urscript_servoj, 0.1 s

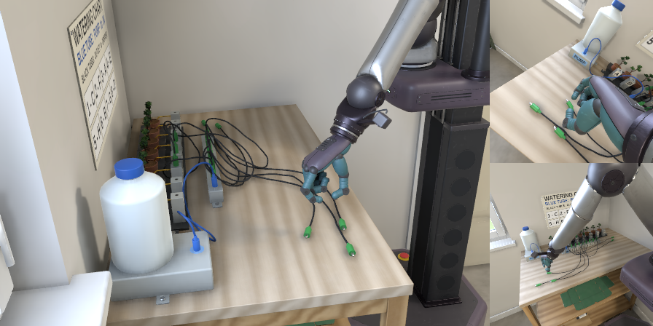R joints -77 51 -30 97 29 2 28, 423 465 943, -5 22 -98, 98 21 0, 11, tips 17 29 107, 18 66 108, 6 43 74, -10 40 66, -21 39 60. Torso joints 772. Base. Camera 682 1354 1493, -9 -89 -44, -99 13 -5
servoj([-1.3442, 0.8981, -0.5169, 1.6927, 0.5094, 0.0404, 0.4831])
rq_move(226)
set_thumb([0.017, 0.029, 0.107])
set_index([0.018, 0.066, 0.108])
set_middle([0.006, 0.043, 0.074])
set_ring([-0.010, 0.040, 0.066])
set_little([-0.021, 0.039, 0.060])
set_torso([0.772])
set_base([0.000, 0.000, 0.0000])

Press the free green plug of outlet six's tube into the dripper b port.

servoj([-1.5312, 1.0531, -0.6216, 1.6498, 0.7198, 0.0050, 0.7141])
rq_move(227)
set_index([0.017, 0.066, 0.108])
set_middle([0.007, 0.044, 0.074])
set_little([-0.021, 0.039, 0.059])
set_base([0.000, 0.000, -0.0005])
